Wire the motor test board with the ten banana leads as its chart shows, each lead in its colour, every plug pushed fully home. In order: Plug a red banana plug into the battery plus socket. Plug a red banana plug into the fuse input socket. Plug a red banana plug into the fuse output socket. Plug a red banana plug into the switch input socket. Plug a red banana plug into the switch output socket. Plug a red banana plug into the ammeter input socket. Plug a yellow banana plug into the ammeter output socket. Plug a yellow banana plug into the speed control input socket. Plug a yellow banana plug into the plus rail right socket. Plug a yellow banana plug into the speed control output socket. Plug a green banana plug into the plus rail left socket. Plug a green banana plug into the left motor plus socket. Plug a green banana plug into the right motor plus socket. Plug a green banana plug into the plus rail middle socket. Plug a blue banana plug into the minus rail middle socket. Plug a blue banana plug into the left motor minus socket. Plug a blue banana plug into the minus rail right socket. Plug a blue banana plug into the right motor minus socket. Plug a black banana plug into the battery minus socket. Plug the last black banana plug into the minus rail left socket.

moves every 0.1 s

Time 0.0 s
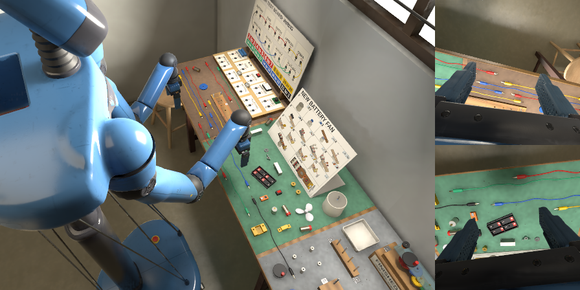C553 R521785450500600500455500589094e475742386 L448784532500600500455500589094e411751465

R500500500500500500460 L500500500500500500460
R502500495499497500460 L504500496501502500460
R505500488498493499460 L510500491502505500460
R511500477497487497500 L520500483503511501500
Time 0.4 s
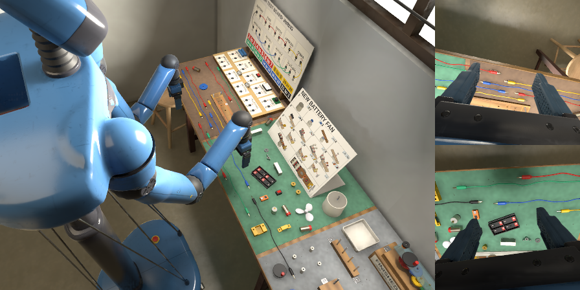C553 R522785448500600499450502587087e475742385 L450785530500600502458499591083e411751464

R516501465496481496460 L531500475504516502460
R520501457494477496460 L539500469506520502462
R523501453493474495467 L542501466506522502500
R523501453493473495500 L542501465506522502500
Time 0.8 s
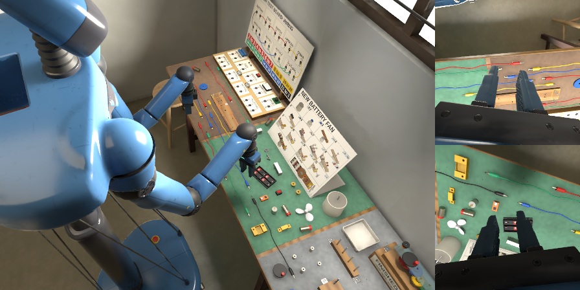C553 R532785427510599492422513561025e474746377 L468785516498599511490489599031e413752458

R523501453493473495500 L543501466506522501500
R523501455493473495500 L543501466506522501500
R521501457493474495500 L544500466506522502500
R518501465494479496500 L543500467506522502500
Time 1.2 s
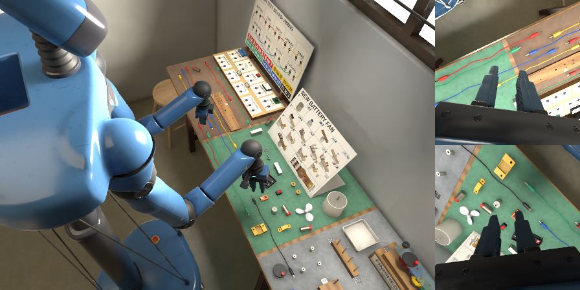C553 R541786408521597488406523525025e470749367 L487785500500598521524479595031e417751455

R513500475496485497500 L541501468505521501500
R507500486498492498500 L533501474504517501500
R502500495499497499500 L523500482503512501500
L512500491501507500500
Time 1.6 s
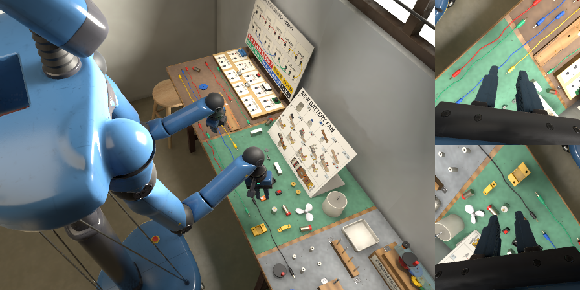C553 R544786403524596488404525514025e468750364 L499786491503596527544475586031e423750453

L504500497
hold
hold
hold
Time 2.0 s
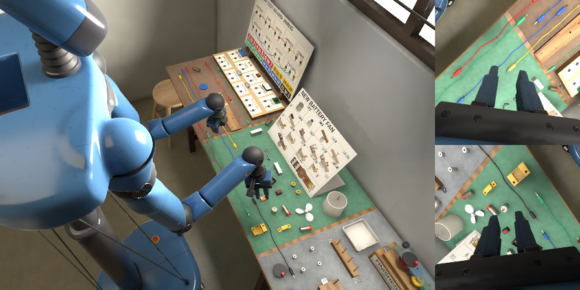C553 R544786403524596488404526514025e468750364 L500786490504596526546475585031e423750453

R501502500 L500502500
R500508500e500508500 L500508500e500508500
R500515500e500517500 L500516500e500517500
R500522500e500522500 L500522500e500522500
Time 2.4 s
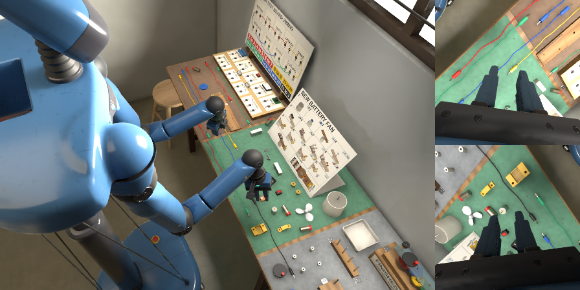C553 R544791403524596488404526514025e468754364 L500791490504596526546475585031e423754453

R500526500e499522499 L500525500e499522500
R500525500e499521499 L500525500e499521500
R500520500e500520500 L500521500e500520500
R500519500e500520500 L500519500e500520500
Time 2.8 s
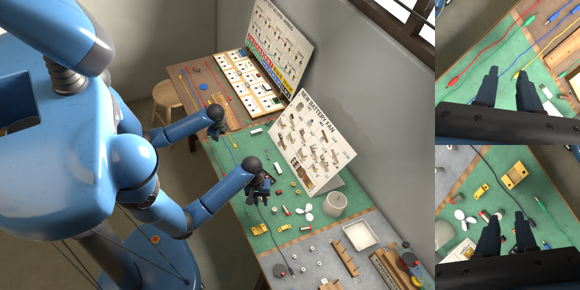C553 R544801403524596488404526514025e468763364 L500802490504596526546475585031e423763453

R499519500e500520500 L499518500e500520500
R499520500e500520500 L499519500e500520500
R500519500e500520500 L500519500e500520500
R500514500e501520501 L500515500e501520500
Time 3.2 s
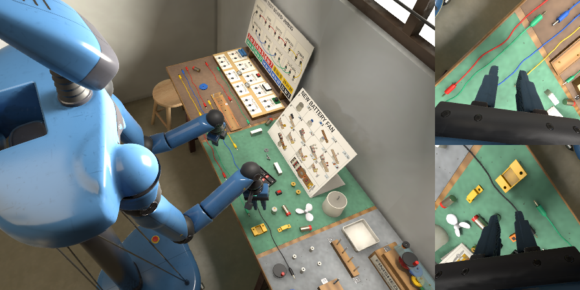C553 R544810403524596488404526514025e468772364 L500810490504596526546475585031e423772453

R500506500e501513501 L500507500e502513500
hold
hold
hold
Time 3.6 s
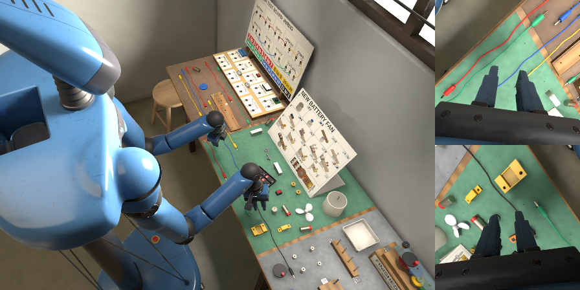C553 R544811403524596488404526514025e468775364 L500811490504596526546475585031e424775453

hold
hold
B500504499
B500512498
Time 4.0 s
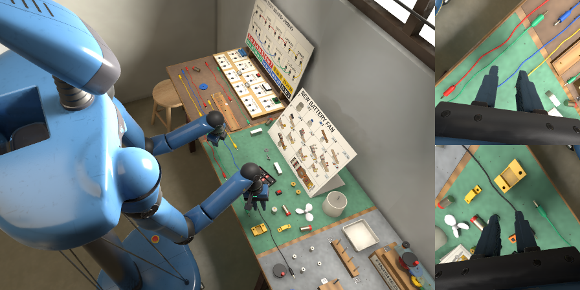C553 R544811404524596488404526514025e468775365 L500811490504596526546475585031e423775454

B500523496
L498500502500500500500 B500533494
B500541492
B500547491
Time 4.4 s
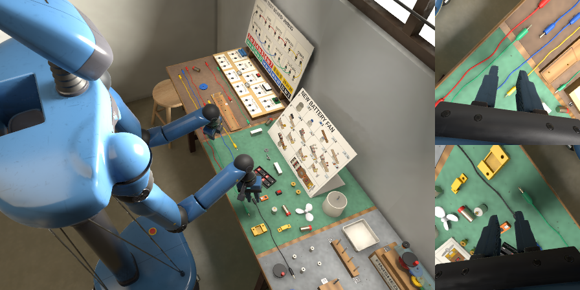C553 R537811415524596487405526516025e461775375 L495811502505596527548474584031e418775465

B500552490
B500556489
B500557489
L500500501 B500556489
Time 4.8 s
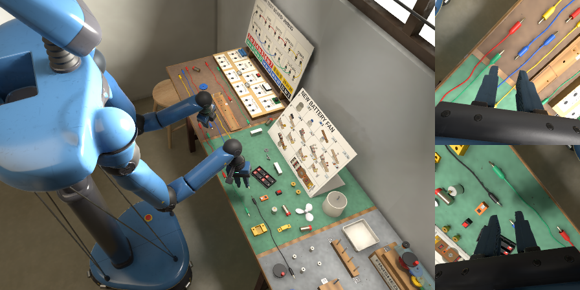C553 R527811433523596487405526519025e450775395 L488811522506596526550474583031e410775486

B500553490
B500548491
B500542492
B500535493
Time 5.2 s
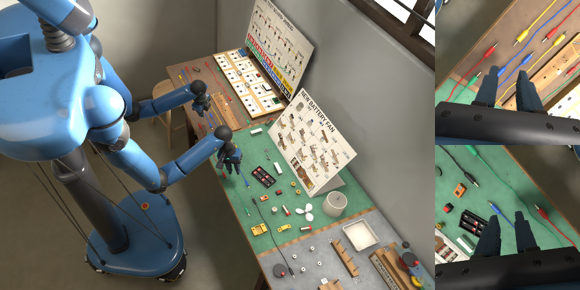C553 R519811448523596486406526521025e441775413 L482811538507596526552475581031e403775506

B500526495
B500515497
B499505499
R501501497
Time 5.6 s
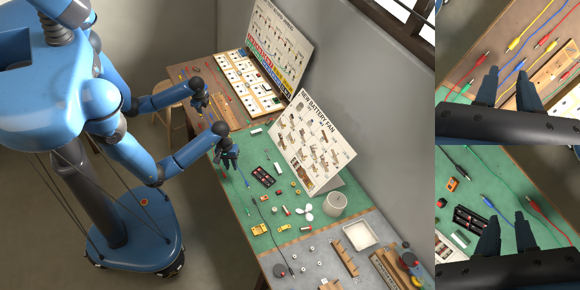C553 R516811452523596485406526522025e437775420 L481811543507596526553475581031e401775512

hold
hold
hold
hold
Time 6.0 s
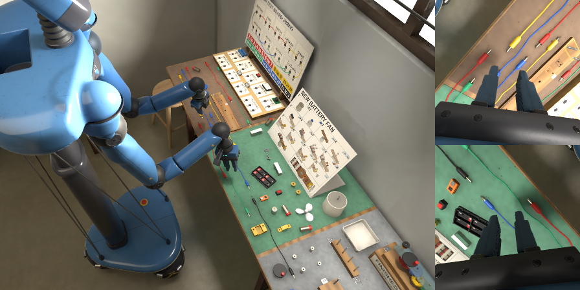C553 R517811451523596486406526522025e437775419 L481811542507596526553474581031e401775512

hold
hold
hold
L499502498502502503500
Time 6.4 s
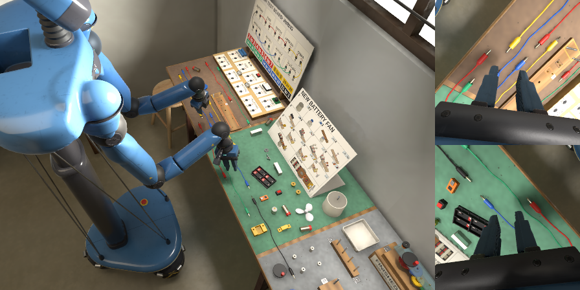C553 R517811452523596486406526522025e437775420 L481811542506596526553474581031e401775512

R499500501 L498505498504505507500
R499501502 L497508496508508512500
R499502501 L496510494511511516500
R498502501 L496512493512512518500
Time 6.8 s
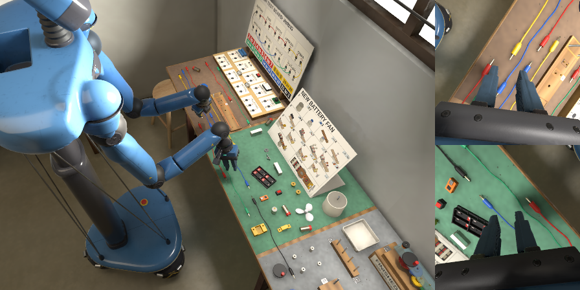C553 R516811452523596486406526522025e437775420 L479814540494593537566476571031e405774510

R498502501 L496513492513513520500
R499502501 L496513492513514520500
R499502501 L495513492513514520500
L496513493512513519500
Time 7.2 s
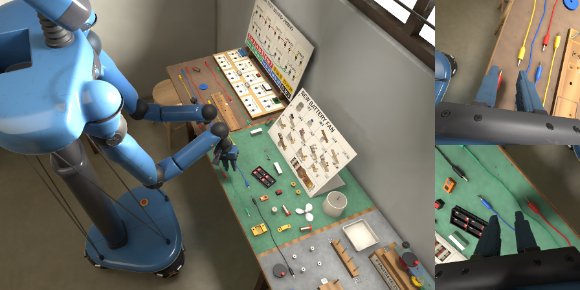C553 R516812453523596486406526522025e437775419 L477821536476577560586489549031e411772506

R499500501 L497512493511512517500
L497509494509509513500
L498506496506506508500
L499503498502503504500
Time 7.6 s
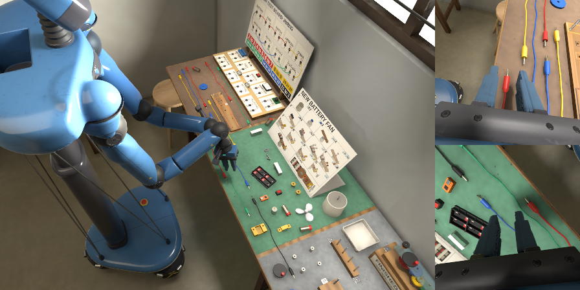C553 R516812453523596486406526522025e437775419 L476825534471564571593500537031e415770503

hold
hold
hold
L501504501500500500487
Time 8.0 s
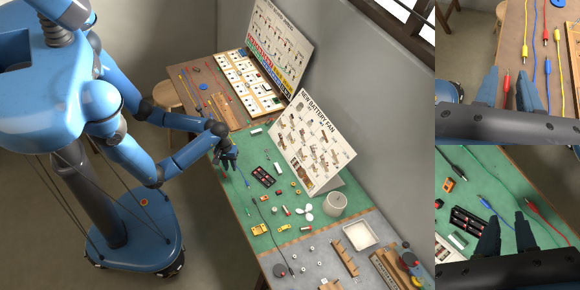C553 R516812453523596486406526522025e437775419 L476825534471564571593500537031e416770503

L501508502
L501509502
L501510501500499499500
L501510500
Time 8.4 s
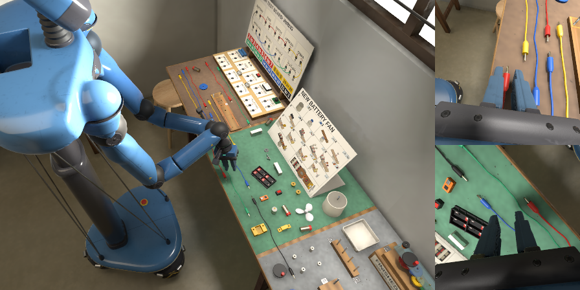C553 R516812453523596486406526522025e437775419 L477829535471564571593500538018e418769503

L500509500500500500500
L500509500
L500509500
L500506500
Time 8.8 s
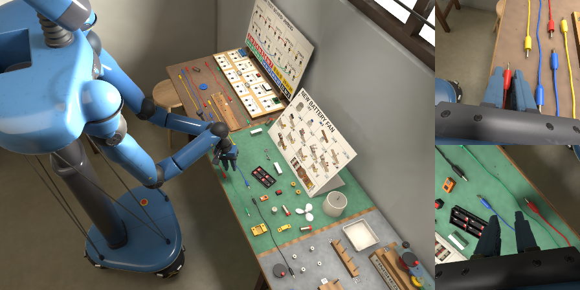C553 R515812453523596486406526522025e437775419 L477832535471564571593500538018e419768503

L500504500499500500483
L500504500499500500500
hold
hold
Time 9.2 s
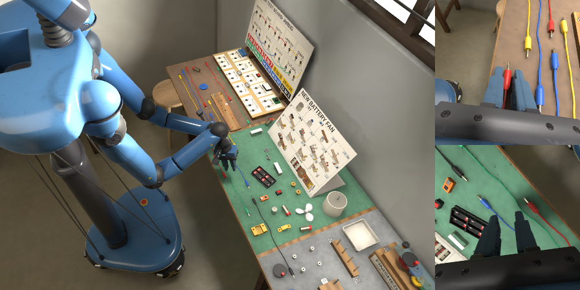C553 R515812453523596486406526522025e437775419 L477832535471564571593500538012e420768502

hold
hold
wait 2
L500501500
L500499499
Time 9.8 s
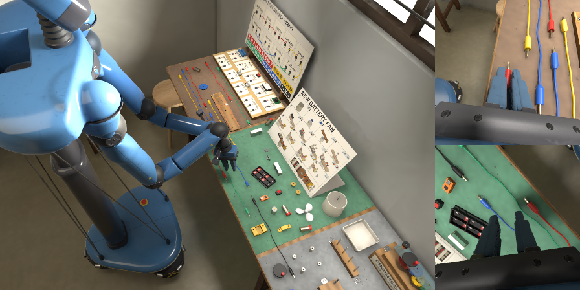C553 R515812453523596486406526522025e437775419 L477832535471564571593500538011e420768502

L501495498497500499500
R499500500 L501491497493500497500
R498501500497498501500 L501491496486500494500
R497503501493496502500 L501494495480500492500
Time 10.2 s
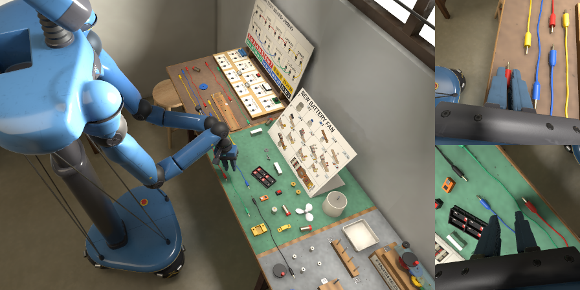C553 R515813453522596484406525521025e437775420 L478830534474573563593500538011e415770504

R495506502487492503500 L502496495475500490500
R493510503481489504500 L503497495472500489500
R492512504477486505500 L503497494471500488500
R491513504475485506500 L502497494472500488500
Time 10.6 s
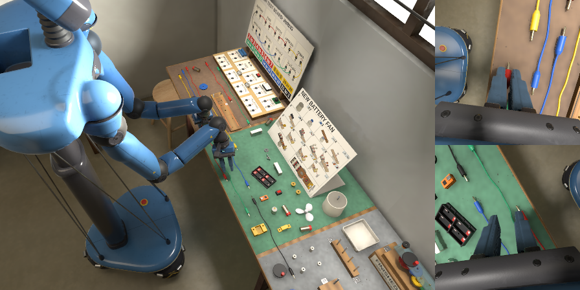C553 R512818454521589459402521495025e439774425 L479828531491597523593500538011e406774509

R491512504474485506500 L502497493472500488500
R491512504474485506500 L503496493471500488500
R492512504477486505500 L503496493472500489500
R493510504480488504500 L503497493475500490500
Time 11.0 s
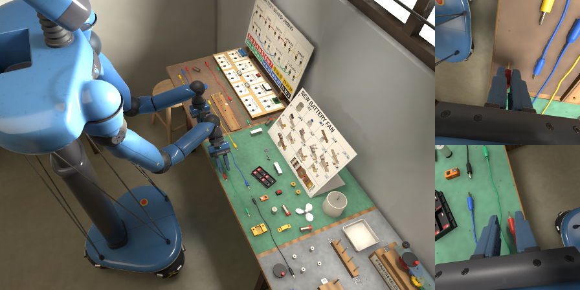C553 R508823456526571434405505469025e441771434 L480826528508598481593500538011e400775514

R495507503487492503500 L502498494481500492500
R498504501493496502500 L501498496487500495500
L501498498494500497500
R500500499500499500500 L500499499498500499500
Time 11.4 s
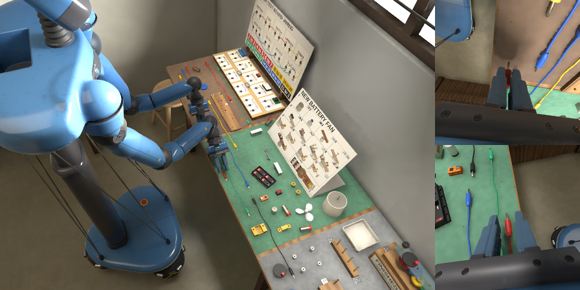C553 R508824456528564429407500463025e442769438 L481826527515593465593499538011e398775516

hold
L500500500
R500500501500500500492
R500504500
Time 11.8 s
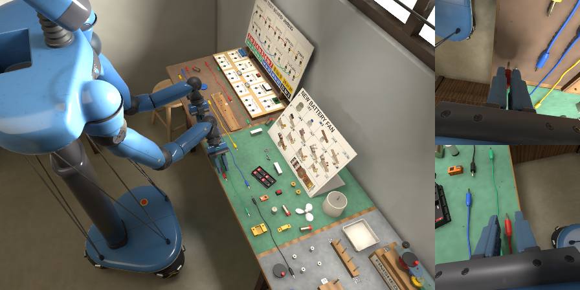C553 R508825456529564429407500462025e442770437 L481826526514593465593500538011e398775516

R501507499500501500500
R502509498
R501510498
R500510499
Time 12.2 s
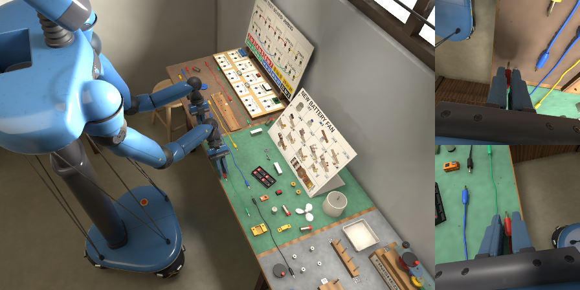C553 R508829456528564429407500463017e443769438 L481826526514593465593500538011e398775516

R500509500
R500508500
R500507500
R500504500
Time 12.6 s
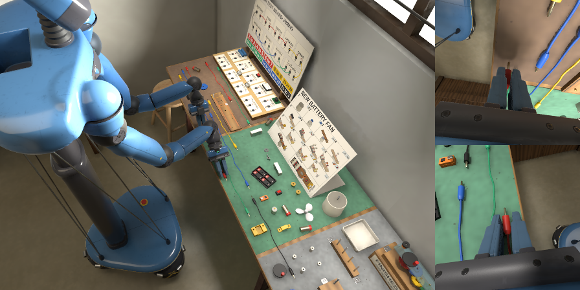C553 R508832456528564429407500463017e444768439 L481826526514593465593500538011e398775516

hold
hold
R500500500500500500483
hold
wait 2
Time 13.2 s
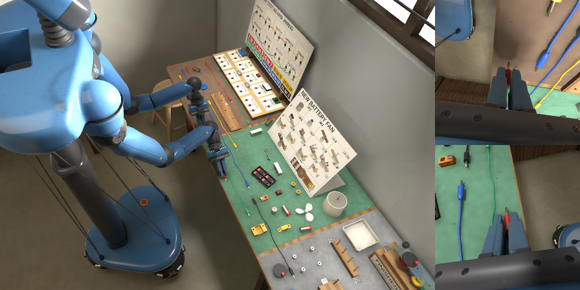C553 R508833456528564429407500463011e444768439 L481826526514593465593500538011e398775516

hold
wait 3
R499498501
R499495501501500500500
R499491502503501499500 L500499500
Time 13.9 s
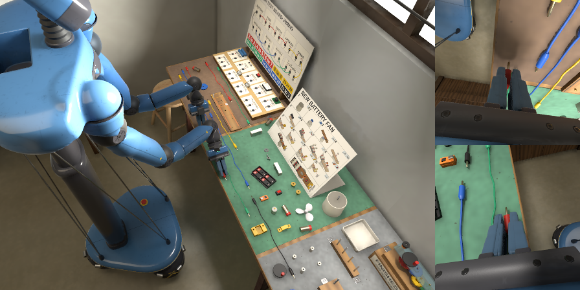C553 R508831456528565429407500463011e443769439 L481826526514593465593500538011e398775516

R498487504506503499500 L500497500
R498485508512506499500 L500493500
R497484510518509498500 L499489500
R497484512523512497500 L499487499
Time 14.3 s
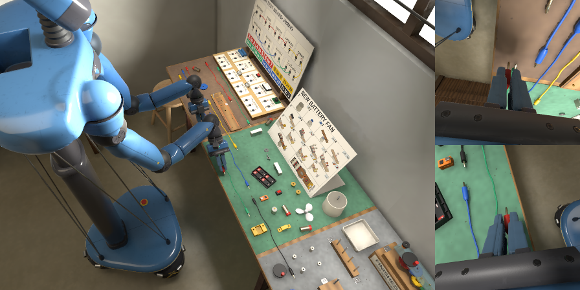C553 R507825459524576440404508472011e441771435 L481823527514593465593500538011e399775516

R496485513525513497500 L499486500500499500500
R493485518526513497500 L498486504499496499500
R489485524526513497500 L495487510498492498500
R484486534525512497500 L490489517497486497500
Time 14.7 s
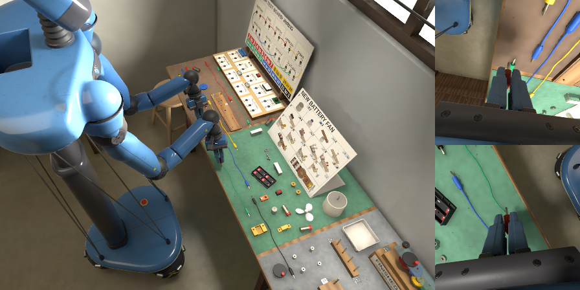C553 R504819468519593469402519497011e438773428 L480817529518592465590499544011e397776516

R480487542525512497500 L486490523497480495500
R477489547525512497500 L484491527496476494500
R476489548525512497500 L483492529495475494500
R475490548525512497500 L483492529496475494500
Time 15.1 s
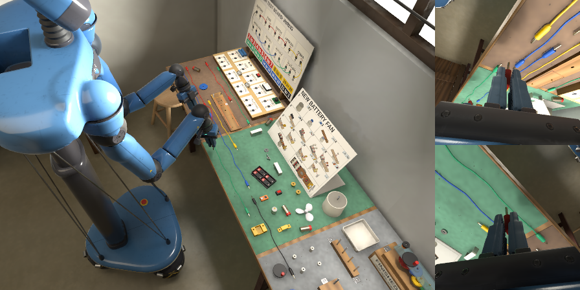C553 R493813490522597506406520526011e433775426 L472813542539587470566496575011e387777514

R475490548526512497500 L484492528496475494500
R475491548526512497500 L484492528496475494500
R475492548525512497500 L483492528496475494500
R475493546524511497500 L484492527496476494500
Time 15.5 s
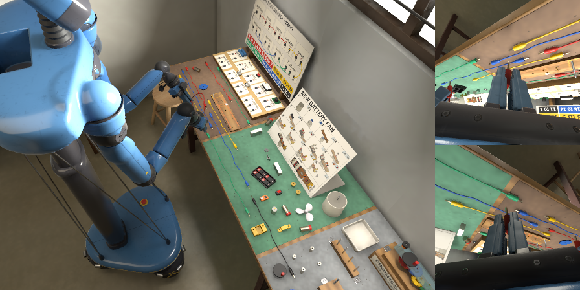C553 R482809511531588536414510549011e427776423 L465809554557581483533497594011e378778508

R477493542523510497500 L485493525496478494500
R482495533518508497500 L489494519497483496500
R489497521511505498500 L493496512498489498500
R495499510506502499500 L497499506499495499500
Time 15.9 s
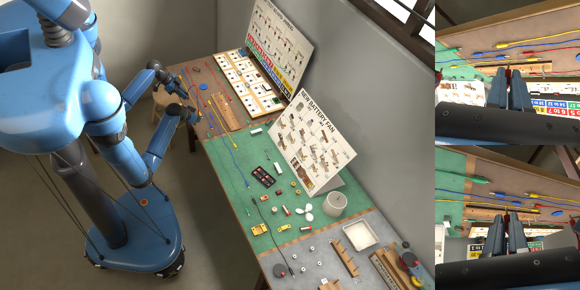C553 R476807523538577551419500559011e423777421 L460807562564577493511500599011e375778504

hold
R500501500500500500500
hold
hold
B501503500
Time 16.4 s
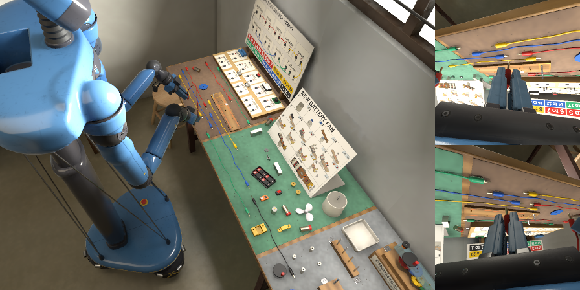C553 R475807523538577552420500559011e423777420 L460807562564577493511500599011e375778504

B505508500
B511516500
B516525500
B521533500
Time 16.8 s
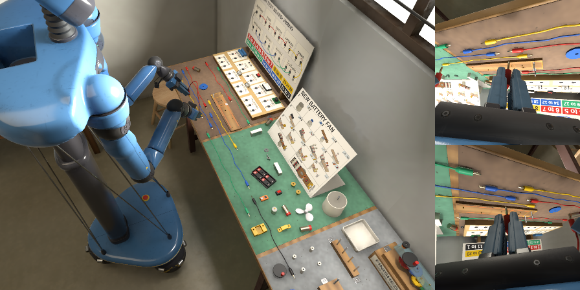C553 R477807532538576552419500559011e424777428 L462807571564577493511500599011e376778512

R501501504 B525539500
B528544500
B531549499
B534553499
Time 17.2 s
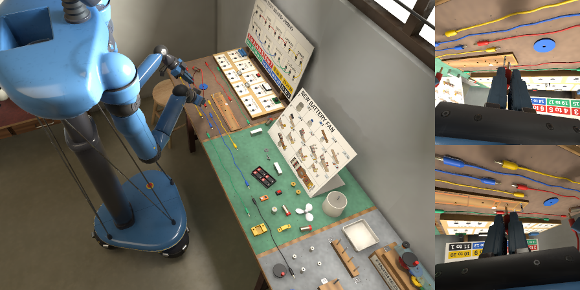C553 R481807553538577552420500559011e429777450 L466807591564577493511500599011e381778534

B536556500
B536557500
B536557499
B536556499
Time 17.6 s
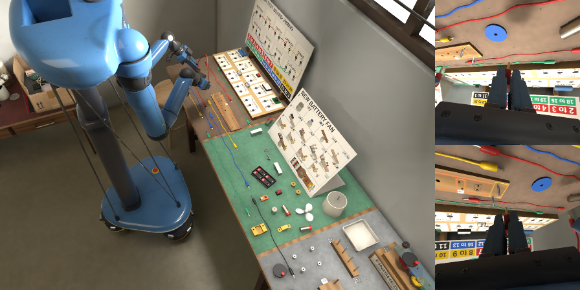C553 R488807586538577551420500560011e434777479 L473807624564577492512500599011e386778563

B535554500
B532550500
B529545500
B525540500
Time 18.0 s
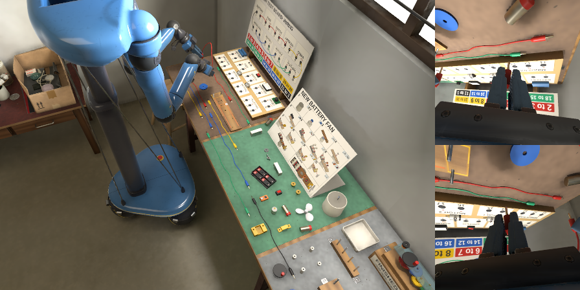C553 R493807611538577551420500560011e439777505 L478807649564577492512500599011e392778589

B521534500
B517527499
B513519500
B507511500
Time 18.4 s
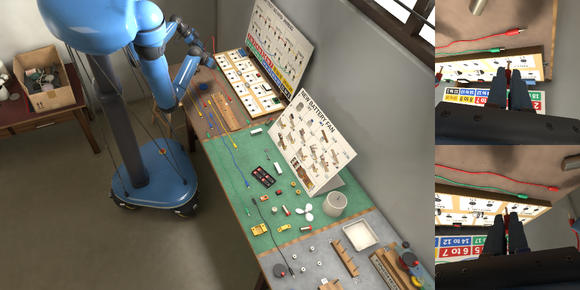C553 R495807624538577551420500560011e442777520 L480807662564577492512500599011e395778603

hold
hold
hold
hold
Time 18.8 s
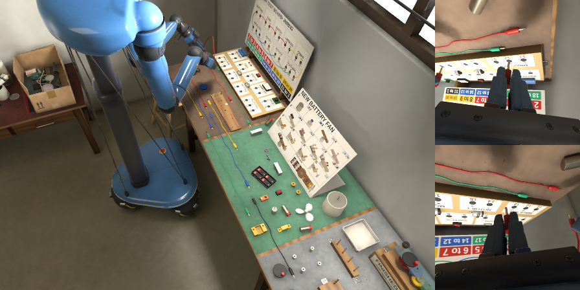C553 R495807623538576552420500560011e442777521 L480807661564577493512500599011e395778604

hold
hold
hold
hold
